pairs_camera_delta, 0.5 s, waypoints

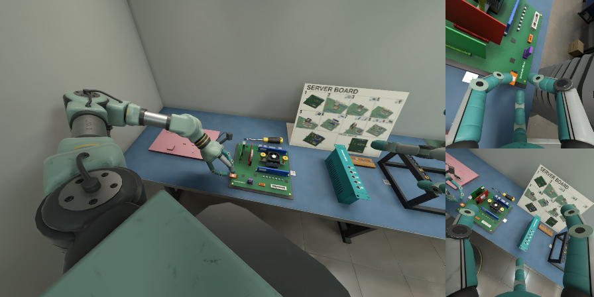R 368 1 275, -6 -20 98, 99 8 7, 142, tips 0 -82 147, 71 41 147, -71 41 147. L 27 88 608, 63 70 35, 45 5 -89, 30, tips 0 23 146, 20 -11 146, -20 -11 146. Base. Head 38 48. Camera 579, 0 -66 -75

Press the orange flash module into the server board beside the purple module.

R: position x=+1 y=+0 z=+0 | L: position x=-4 y=+4 z=+14 rotation rx=-20.7 ry=-8.9 rz=-23.1 grip=+1 thumb thumb_x=+0 thumb_y=+0 thumb_z=+1 index index_x=+1 index_y=+0 index_z=+0 middle middle_x=+0 middle_y=-1 middle_z=+0 | base forward=+0 left=+0 turn_left=+0.0
